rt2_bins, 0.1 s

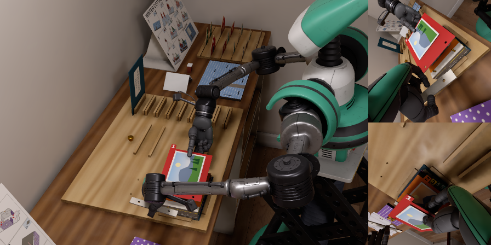R 363 272 926, -26 95 -16, 5 -16 -99, 0, tips 14 38 124, 24 53 126, 6 54 125, -10 43 56, -22 42 51. L 347 507 908, 29 8 -95, -26 97 0, 9, tips 18 -30 107, 18 -63 108, 7 -45 62, -10 -42 56, -22 -42 51. Base. Camera -207 1284 1923, 41 -69 -60, -86 -51 0

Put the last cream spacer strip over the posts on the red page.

0 127 128 126 129 128 127 255 128 128 128 128 128 128 128 128 128 128 128 128 128 128 128 128 128 128 128 128 128 255 128 128 128 128 128 128 128 128 128 128 128 128 128 128 128 128 128 128
